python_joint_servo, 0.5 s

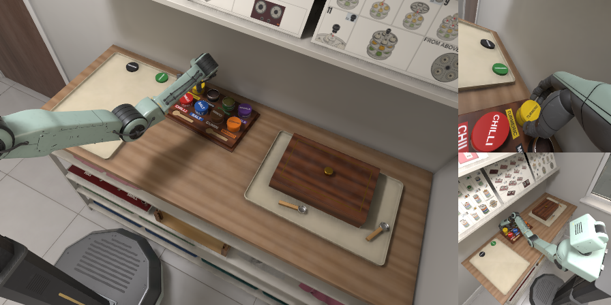R joints 24 49 55 34 -79 -54, 806 -175 77, 7 5 -100, 85 52 9, 53, tips 19 19 149, 31 91 150, 8 92 150, -13 51 69. Torso joints 645. Base. Camera -111 -641 1075, 53 17 -83, 38 -92 5
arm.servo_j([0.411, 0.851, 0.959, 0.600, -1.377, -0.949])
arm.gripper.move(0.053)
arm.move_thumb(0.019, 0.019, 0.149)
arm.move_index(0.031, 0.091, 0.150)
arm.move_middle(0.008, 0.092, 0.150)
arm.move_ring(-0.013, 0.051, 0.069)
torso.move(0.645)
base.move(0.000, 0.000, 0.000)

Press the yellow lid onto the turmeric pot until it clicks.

arm.servo_j([0.379, 0.918, 0.837, 0.511, -1.376, -0.932])
arm.gripper.move(0.038)
arm.move_thumb(0.020, 0.026, 0.148)
arm.move_index(0.031, 0.087, 0.150)
arm.move_middle(0.008, 0.089, 0.149)
